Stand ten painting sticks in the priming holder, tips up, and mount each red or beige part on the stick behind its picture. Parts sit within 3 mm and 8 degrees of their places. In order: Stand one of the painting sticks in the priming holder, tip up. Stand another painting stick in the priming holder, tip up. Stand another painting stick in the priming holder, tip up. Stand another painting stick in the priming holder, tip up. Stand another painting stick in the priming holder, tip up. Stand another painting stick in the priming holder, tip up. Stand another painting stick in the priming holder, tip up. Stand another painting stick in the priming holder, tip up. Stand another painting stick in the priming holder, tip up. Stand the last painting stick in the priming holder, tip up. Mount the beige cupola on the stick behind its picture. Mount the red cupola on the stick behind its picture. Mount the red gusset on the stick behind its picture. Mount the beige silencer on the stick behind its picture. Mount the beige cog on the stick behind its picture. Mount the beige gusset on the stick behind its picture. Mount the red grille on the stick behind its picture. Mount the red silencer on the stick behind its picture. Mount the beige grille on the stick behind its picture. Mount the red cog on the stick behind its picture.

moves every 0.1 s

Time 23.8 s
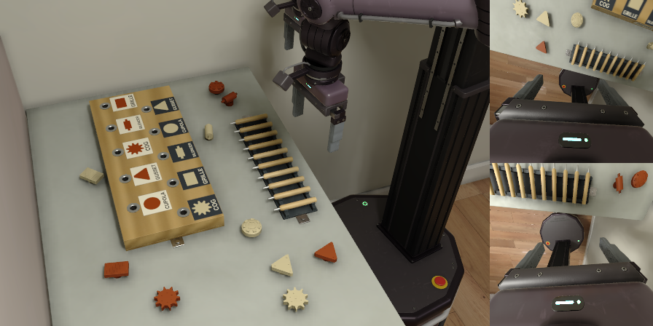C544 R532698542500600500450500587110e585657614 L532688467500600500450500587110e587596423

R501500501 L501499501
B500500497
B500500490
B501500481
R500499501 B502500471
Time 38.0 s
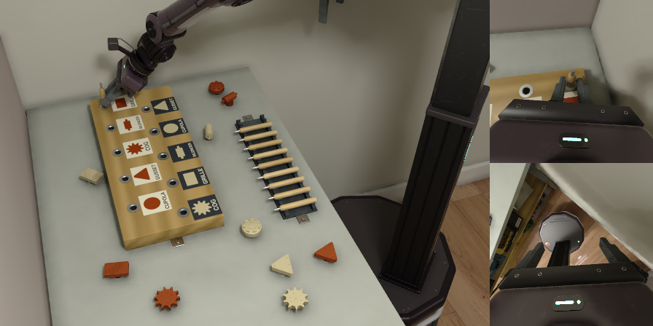C544 R555703608500600500547500588110e645662602 L407734549430571492489500599022e495632513

L502498500
L508492500
L516487499501500499500
L527489496501499494500e490483479
L536495494501498488500e493485480
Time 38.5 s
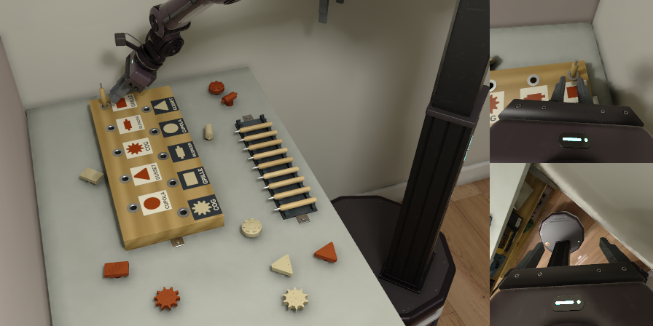C544 R555703608500600500547500588110e645662602 L416731548434575492488500599022e491626505

L540498493502498484500e496489479
L542499493503497482500e498492480
L542500492502497482500e499494483
L543501492502497481500e500496486
L543501492503496481500e501497486
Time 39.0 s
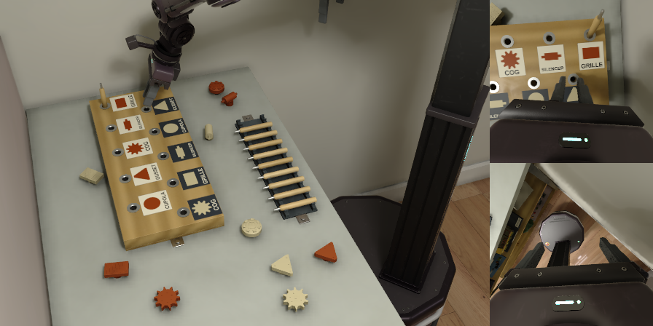C544 R555703608500600500547500588110e645662602 L438731544462592494483500599022e490622494

L543501492503496481500e502498487
L544501491503497481500e503500487
L544501492504497481500e503500488
L544501492504497481500e503500489
L544501492504497481500
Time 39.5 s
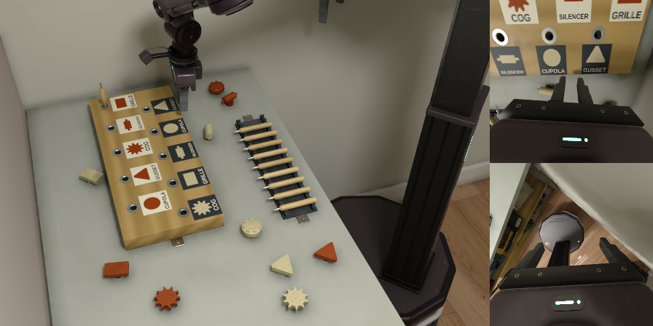C544 R555703608500600500547500588110e645662601 L461731540497600500477500597022e492621486

L544500493504497481500
L543500493505497481500
L542500493505497482500
L543500493505497482500
L543500493505497482500
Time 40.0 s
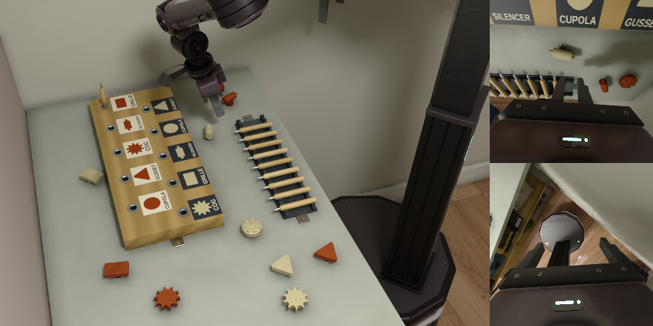C544 R555703608500600500547500588110e645662601 L484732536531595510471499596022e495623479

L542501493505497482500e504503494
L539501493505497483500
L534502494505497486500
L528503496504498490500
L521504497502499494500
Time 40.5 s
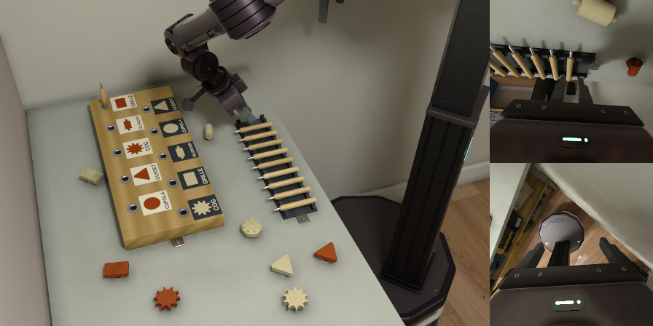C544 R555703608500600500547500588110e645662601 L502733533553583519467499594022e498626475

L512505498
L504505499
L501503500
hold
hold
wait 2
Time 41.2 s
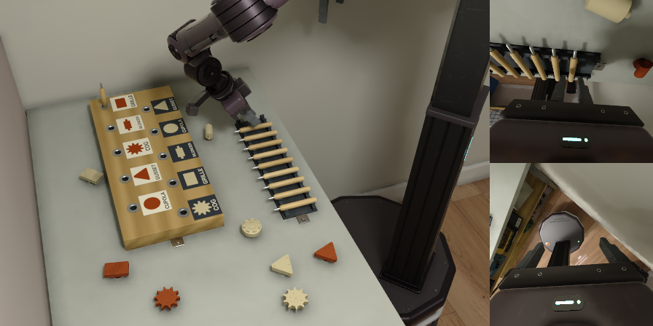C544 R555703608500600500547500588110e645662601 L504735533554582520466500594022e499627475

L501505501
L500511501
L500515501500501499500
L500516500
L501513501
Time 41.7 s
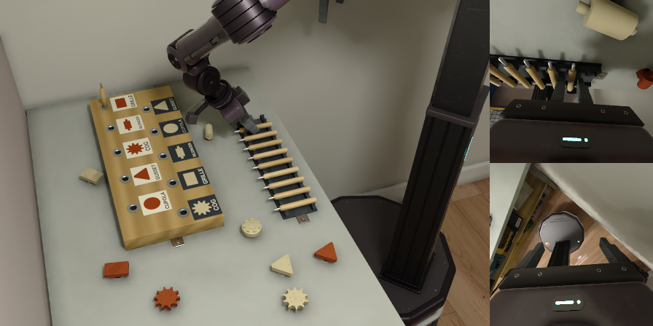C544 R555703608500600500547500588110e645662601 L504742533555581519467500594022e499631479

L502508500
L502503500
L501500500
hold
L501499501500500501478
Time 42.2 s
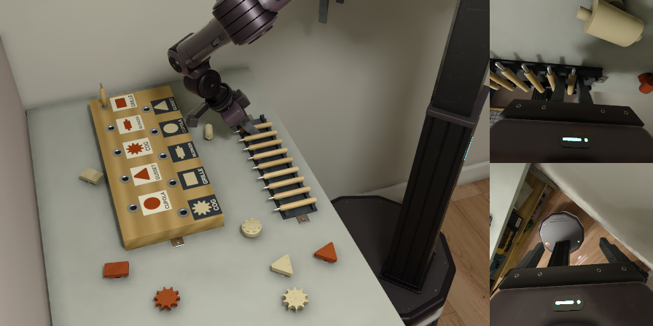C544 R555703608500600500547500588110e645662601 L504744533555582519467500594022e499632481

hold
L501499500
hold
hold
hold
